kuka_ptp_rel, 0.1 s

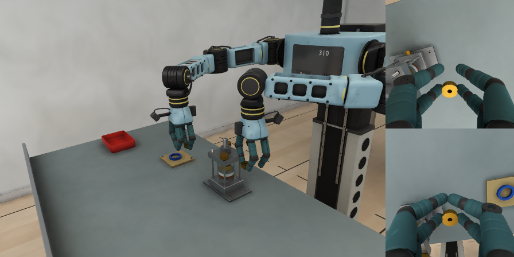R joints 89 13 -88 49 -92 90 -44, 610 -115 140, 0 1 -100, -18 -98 0, 0, tips 19 -10 127, 19 5 125, -19 18 130, -19 -17 130. L joints 86 29 -84 85 -94 93 131, 521 108 141, -1 0 -100, 26 97 0, 16, tips 19 16 131, 19 -16 131, -19 -17 131, -19 18 132. Torso joints 716. Base. Camera 1025 622 530, -49 -79 -37, -83 55 -6

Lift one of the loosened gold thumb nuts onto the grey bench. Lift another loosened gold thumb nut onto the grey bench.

R: PTP_REL {A1 -2.15, A2 -1.05, A3 -0.57, A4 -2.26, A5 -0.60, A6 -2.23, A7 2.89}
R: SET_index({index_x 0.0, index_y 0.3, index_z 0.9})
R: SET_middle({middle_x 0.0, middle_y 1.0, middle_z -0.1})
R: SET_ring({ring_x 0.0, ring_y -0.9, ring_z -0.1})
L: PTP_REL {A1 -1.78, A2 -0.27, A3 -1.45, A4 -0.83, A5 -1.46, A6 -2.54, A7 -3.52}
L: GRIP(16.5)
L: SET_middle({middle_x 0.0, middle_y 1.0, middle_z -1.0})
